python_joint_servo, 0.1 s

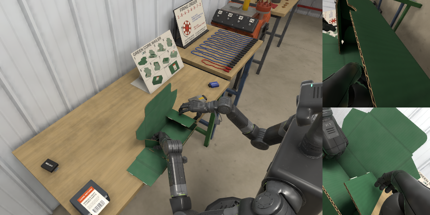R joints 24 14 -11 117 23 -67 -7, 546 -137 893, 46 11 -88, 78 42 46, 72, tips 13 4 125, 21 90 126, 4 91 125, -13 91 122, -27 92 108. L joints 45 22 -44 96 28 -62 -41, 594 88 821, 61 27 -74, -31 95 9, 0, tips 16 -38 124, 21 -51 125, 5 -48 124, -12 -44 120, -27 -48 109. Torso joints 248. Base. Camera 152 605 1796, 43 -56 -71, -79 -61 0
right.servo_j([0.425, 0.236, -0.199, 2.037, 0.393, -1.178, -0.126])
right.gripper.move(0.072)
right.move_thumb(0.013, 0.004, 0.125)
right.move_index(0.021, 0.090, 0.126)
right.move_middle(0.004, 0.091, 0.125)
right.move_ring(-0.013, 0.091, 0.122)
right.move_little(-0.027, 0.092, 0.108)
left.servo_j([0.779, 0.390, -0.765, 1.671, 0.496, -1.085, -0.721])
left.gripper.move(0.000)
left.move_thumb(0.016, -0.038, 0.124)
left.move_index(0.021, -0.051, 0.125)
left.move_middle(0.005, -0.048, 0.124)
left.move_ring(-0.012, -0.044, 0.120)
left.move_little(-0.027, -0.048, 0.109)
torso.move(0.248)
base.move(0.000, 0.000, 0.000)

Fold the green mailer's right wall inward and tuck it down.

right.servo_j([0.423, 0.222, -0.268, 2.074, 0.171, -1.227, 0.069])
right.gripper.move(0.071)
right.move_thumb(0.017, 0.005, 0.125)
right.move_index(0.021, 0.091, 0.125)
right.move_middle(0.004, 0.090, 0.125)
right.move_ring(-0.013, 0.091, 0.121)
left.servo_j([0.771, 0.388, -0.772, 1.649, 0.502, -1.074, -0.728])
left.move_thumb(0.021, -0.077, 0.101)
left.move_index(0.018, -0.026, 0.113)
left.move_middle(0.005, -0.040, 0.119)
left.move_ring(-0.011, -0.042, 0.119)
left.move_little(-0.027, -0.048, 0.108)
